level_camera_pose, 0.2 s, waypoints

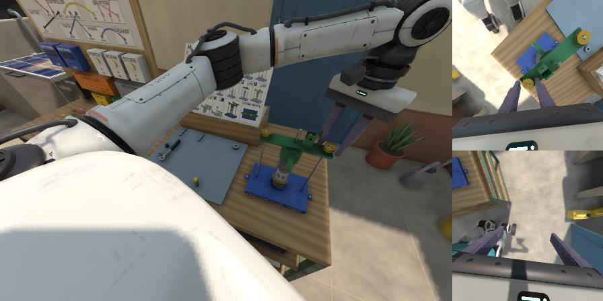R 459 184 -159, 0 100 0, 71 0 -70, 128. L 279 292 306, 0 100 0, -56 0 83, 40. Base. Head 45 46. Camera 551, 0 71 70, 100 0 0
R615546210500600500571500430128 L570573326500600500444500583040 B500500500 E500500

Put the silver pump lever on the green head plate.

L570569327500600500444500583040
